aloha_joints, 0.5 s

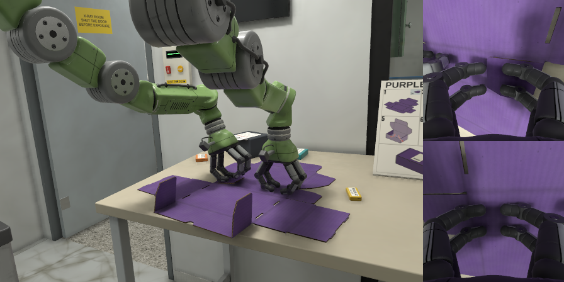R joints -12 34 18 25 27 -92 -51, 609 -87 0, 1 0 -100, 0 100 0, 18, tips 18 -17 130, 18 17 130, -18 18 130, -18 -19 130. L joints -5 31 11 40 53 -97 -59, 601 52 16, 0 -40 -91, 0 91 -40, 21, tips 19 19 131, 18 -18 131, -18 -18 131, -18 18 131. Torso joints 780. Base. Camera -179 -495 352, 76 61 -22, 62 -78 -6
[-0.085, 0.543, 0.195, 0.696, 0.933, -1.693, -1.035, 0.16, 0.019, 0.019, 0.131, 0.018, -0.018, 0.131, -0.018, -0.018, 0.131, -0.018, 0.018, 0.131, -0.206, 0.595, 0.312, 0.443, 0.472, -1.599, -0.892, 0.14, 0.018, -0.017, 0.130, 0.018, 0.017, 0.130, -0.018, 0.018, 0.130, -0.018, -0.019, 0.130, 0.780, 0.000, 0.000, 0.000]

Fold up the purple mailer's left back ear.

[-0.085, 0.586, 0.160, 0.656, 0.922, -1.657, -1.062, 0.16, 0.019, 0.018, 0.131, 0.018, -0.018, 0.131, -0.018, -0.018, 0.131, -0.018, 0.018, 0.132, -0.206, 0.624, 0.255, 0.421, 0.452, -1.544, -0.911, 0.30, 0.019, -0.025, 0.136, 0.018, 0.027, 0.136, -0.018, 0.024, 0.133, -0.018, -0.023, 0.133, 0.779, 0.000, 0.000, 0.000]
